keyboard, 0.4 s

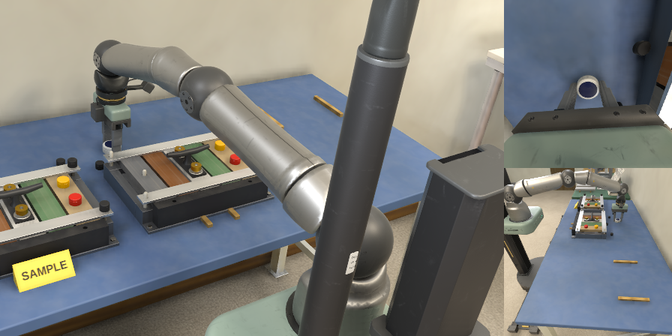R -244 797 1345, 0 100 0, 55 0 -83, 42. Base. Camera 1592, 6 52 85, 99 -11 0

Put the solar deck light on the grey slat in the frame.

> r12 x12
